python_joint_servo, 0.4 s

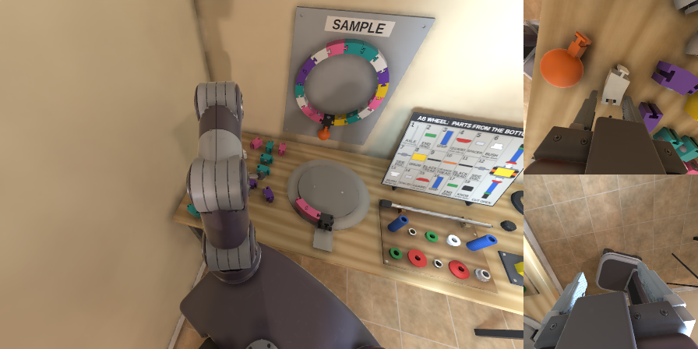R joints 55 12 23 134 1 11 8, 197 -382 836, 0 0 -100, -90 -43 0, 94. L joints 44 21 42 111 3 6 85, 260 383 755, 1 0 -100, 75 67 1, 47. Torso joints 629. Base. Head 40 54. Camera -3 47 1496, 45 38 -81, 64 -77 0
right.servo_j([0.961, 0.201, 0.408, 2.342, 0.023, 0.189, 0.146])
right.gripper.move(0.094)
left.servo_j([0.774, 0.359, 0.730, 1.946, 0.045, 0.096, 1.481])
left.gripper.move(0.047)
torso.move(0.629)
base.move(0.000, 0.000, 0.000)
head.move(0.698, 0.943)

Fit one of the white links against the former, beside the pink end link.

right.servo_j([0.961, 0.201, 0.408, 2.341, 0.022, 0.189, 0.147])
left.servo_j([0.771, 0.362, 0.730, 1.945, 0.041, 0.093, 1.488])
left.gripper.move(0.007)
head.move(0.695, 0.942)
